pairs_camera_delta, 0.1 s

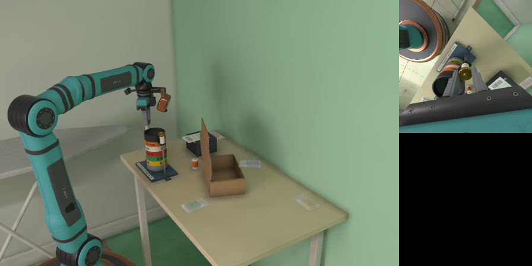R -234 -52 1770, 3 91 41, 17 -40 90, 27. Camera 870, -3 -91 -41

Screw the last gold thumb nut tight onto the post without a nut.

position x=+0 y=+0 z=+0 rotation rx=+1.1 ry=+31.0 rz=+13.8 grip=-9
